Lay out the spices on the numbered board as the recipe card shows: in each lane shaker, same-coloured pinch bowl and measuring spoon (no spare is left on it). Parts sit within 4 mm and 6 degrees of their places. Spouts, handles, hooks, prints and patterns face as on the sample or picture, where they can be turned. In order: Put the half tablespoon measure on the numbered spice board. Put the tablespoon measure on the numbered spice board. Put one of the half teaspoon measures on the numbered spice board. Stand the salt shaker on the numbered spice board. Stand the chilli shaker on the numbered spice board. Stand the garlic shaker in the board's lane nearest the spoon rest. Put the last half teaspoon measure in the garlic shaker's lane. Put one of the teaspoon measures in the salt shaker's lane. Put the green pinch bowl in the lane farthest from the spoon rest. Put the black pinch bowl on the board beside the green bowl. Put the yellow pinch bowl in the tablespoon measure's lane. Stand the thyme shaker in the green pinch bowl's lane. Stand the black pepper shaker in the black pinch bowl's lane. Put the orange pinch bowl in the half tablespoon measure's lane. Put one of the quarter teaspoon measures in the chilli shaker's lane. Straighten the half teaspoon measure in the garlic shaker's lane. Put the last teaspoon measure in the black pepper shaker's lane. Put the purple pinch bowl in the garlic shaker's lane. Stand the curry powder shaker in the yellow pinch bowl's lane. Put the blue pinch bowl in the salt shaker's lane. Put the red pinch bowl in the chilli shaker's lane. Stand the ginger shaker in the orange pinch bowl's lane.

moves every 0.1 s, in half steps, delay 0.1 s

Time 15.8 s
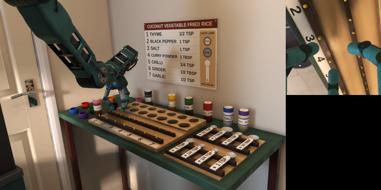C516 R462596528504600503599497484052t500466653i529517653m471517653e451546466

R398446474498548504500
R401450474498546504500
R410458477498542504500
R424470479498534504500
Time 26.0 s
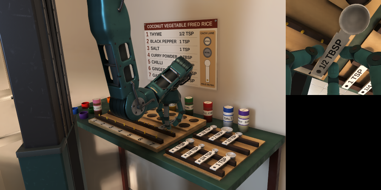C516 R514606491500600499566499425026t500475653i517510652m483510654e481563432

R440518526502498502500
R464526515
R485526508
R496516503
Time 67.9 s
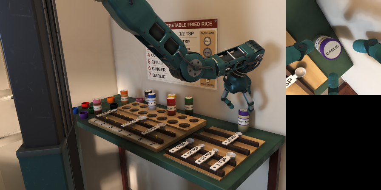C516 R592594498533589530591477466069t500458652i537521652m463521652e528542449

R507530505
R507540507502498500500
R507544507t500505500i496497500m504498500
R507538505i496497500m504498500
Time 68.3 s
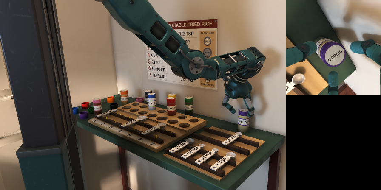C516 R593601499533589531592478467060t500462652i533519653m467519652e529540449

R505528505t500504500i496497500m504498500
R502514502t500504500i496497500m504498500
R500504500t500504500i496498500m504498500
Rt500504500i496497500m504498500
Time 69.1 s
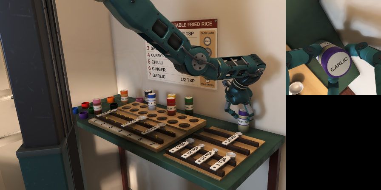C516 R594606500533589531592478467042t500471653i525515653m475515652e532538451

Rt500509497i488493495m510494496
Rt500515494i482489492m516491492
Ri482489492m517490492
hold
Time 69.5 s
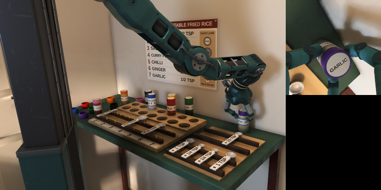C516 R594606500533589531592478467039t500472652i524514652m476514652e532538451

hold
R496484501500504500500
R488468502500510502500i484490493
R472464511497522506500
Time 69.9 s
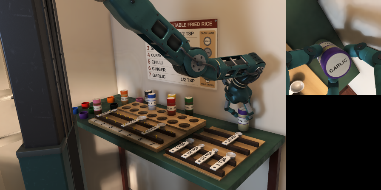C516 R593604500533589530591478465038t500472652i523513652m476514652e531538450

R457466519497536510500
R442472527498548514500
R438478530498556514500
R436484530496560512500
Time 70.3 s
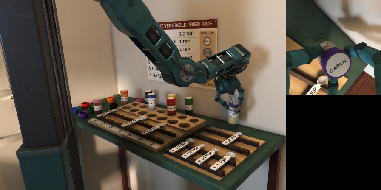C516 R583597504533592519578484440038t500472652i523513652m476514652e522545451

R433486532495562509500
R433488532495562505500
R433488532498564504500
R431490531496564501500
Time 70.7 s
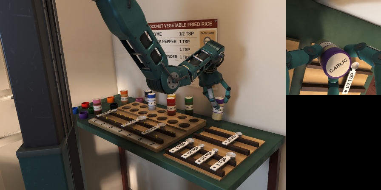C516 R569594511532595500544485412038t500472652i523513652m476514652e510551454

R431490531496564498500
R433494532495562493500
R437498532495560491500
R446508527495552491500
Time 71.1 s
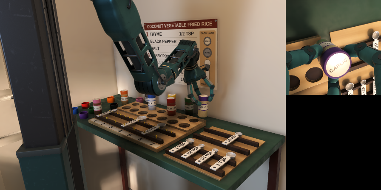C516 R554593517531593481498481402038t500472652i523513652m476514652e500554458

R457518521497540494500
R474524511499524496500
R487526504498512498500
R496518499
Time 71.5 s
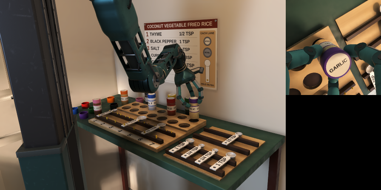C516 R547596521529591472473480406038t500472652i523513652m476514652e495553463

hold
Ri484490493m516489492
hold
R498500500
R498502500i484490493m516489492
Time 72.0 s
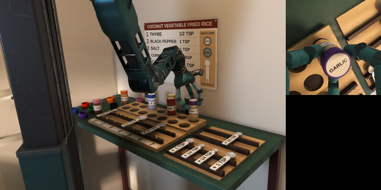C516 R546598521529591471472479406038t500472652i523513652m476514652e494553463

R500504500i484490493m516489492
R500506498i484490493m516489492
R500508498i484490493m516489492
R500510500i485490493m516489492
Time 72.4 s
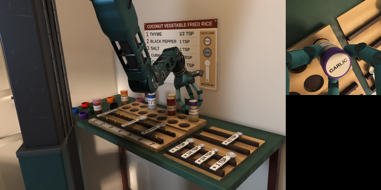C516 R546599521529591471472479406038t500472652i523513652m476514652e494553463

R500512500i485490493m516489492
R500512500i485490493m516489492
Ri485490493m516489492
R500502500i485490493m516489492
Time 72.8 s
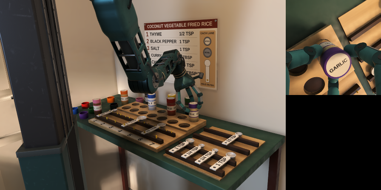C516 R546602521529591471472479406038t500472652i523514652m476514652e494553463

Ri485490493m516489492
Ri485490493m516489492
Ri485491494m515489493
Rt500506498i493495498m508495497
R500500500t500499500i500500501m500500501
Ri501500500m499500500
Rt500499500i501501500m499501500
R500488500t500498500i501501499m498501499
R500468500t500497500i502501500m497502500
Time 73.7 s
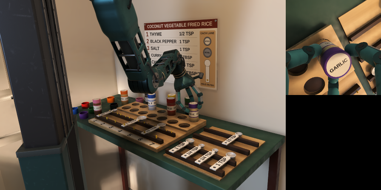C516 R546602521529591471472479406043t500470652i525515653m474515652e494553463

R505452495502498502500t500493500i506504500m494503500
R510446485501494504500
R521454466503484510500i505503500
R533470446502474516500m498501500
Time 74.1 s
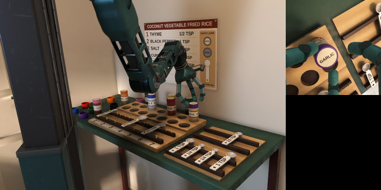C516 R547591519528592473476480405055t500464652i531518652m469518652e495553463

R547496421503462521500
R555518402505450525500
R557534390504444529500
R557542388507440527500
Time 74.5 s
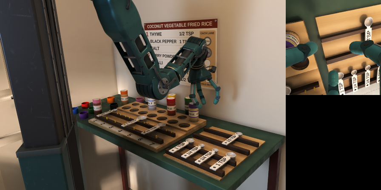C516 R558592501519597484510481402058t500463652i532519652m468519652e501555453

R557548390509440525500
R554552396509442521500
R548552411510450517500
R537550430508460513500
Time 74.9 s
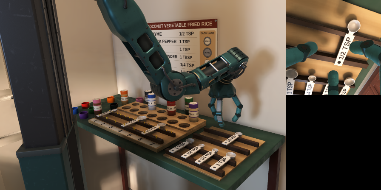C516 R569603478505600496553493416058t500463652i532519652m468519652e513553442

R524546453505472509500
R511540475501484504500
R503526490
hold
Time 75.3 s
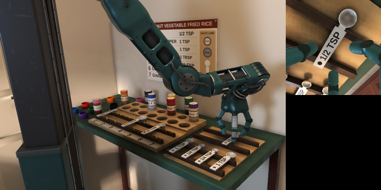C516 R573612469499600500568500426058t500463652i532519652m468519652e522549439

R500502500500500498500
hold
Ri498499500m502499500
Rt500502500i489494501m510494501
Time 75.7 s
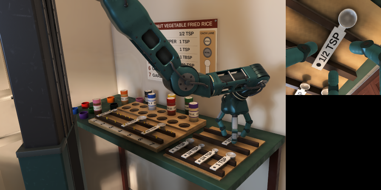C516 R573613469500600500568500426058t500463652i532519652m468519652e521549439

hold
Ri489493500m511494500
Ri492495499m509495499
hold
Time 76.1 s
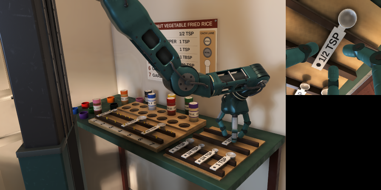C516 R573613469500600500568500426040t500465652i521512653m478512653e521549439

hold
hold
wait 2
R502508500
R504518502
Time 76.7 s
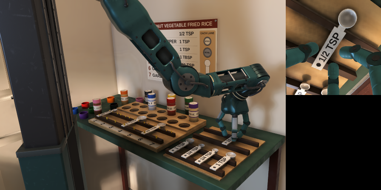C516 R573613469500600500568500426033t500465652i517510652m483510652e521549439

R502520502
R500518500
R500512500
hold
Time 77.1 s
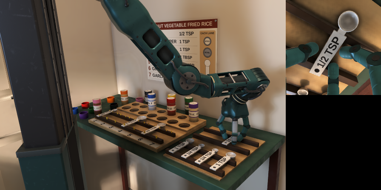C516 R574617469500600500568500426033t500465652i517510652m483510652e522548439

hold
hold
Rt500509500
hold
hold
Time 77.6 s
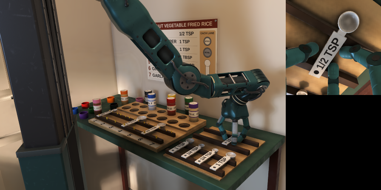C516 R574617469500600500568500426032t500467652i517510652m483510652e523548439

hold
Rt500502500
Rt500503501
Rt500504501
Rt500504501m500500501
